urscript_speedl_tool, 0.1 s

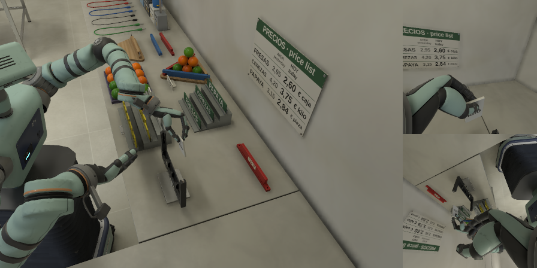R -133 506 442, 70 -17 69, -24 86 46, 28, tips 13 17 104, 18 57 105, 4 58 105. L -32 630 622, 34 64 -69, -91 4 -41, 0, tips 12 -31 104, 17 -44 105, 4 -45 104. Base. Camera 922, 3 70 71, 100 -5 0

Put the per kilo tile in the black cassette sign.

speedl(in_tool([0.038, -0.088, -0.136, -0.11, -0.21, -0.71]), a=5) # right
rq_move(182) # right
set_thumb([0.000, 0.000, 0.000]) # right
set_index([0.000, 0.000, 0.000]) # right
set_middle([0.000, 0.000, 0.000]) # right
speedl(in_tool([-0.125, 0.041, 0.183, -0.22, -0.15, -0.01]), a=5) # left
rq_move(255) # left
set_thumb([0.000, 0.000, 0.000]) # left
set_index([0.000, 0.000, 0.000]) # left
set_middle([0.000, 0.000, 0.000]) # left
set_base([0.000, 0.000, 0.00])
